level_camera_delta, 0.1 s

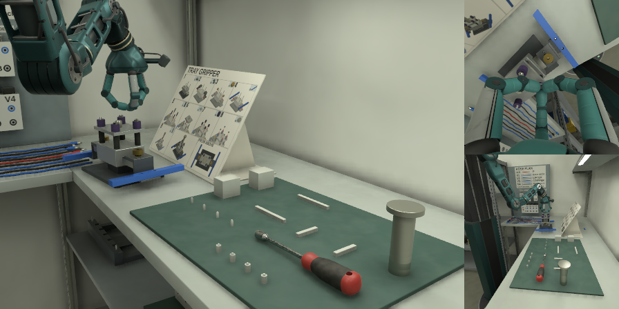R -251 180 1098, 0 100 -1, -52 -1 -86, 5, tips 0 -12 136, 9 5 136, -9 5 136. Base. Camera 361, 0 26 97, 100 0 0

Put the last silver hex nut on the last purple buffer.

R464501528500487500495t500501500i498498499m502497498 B500500500
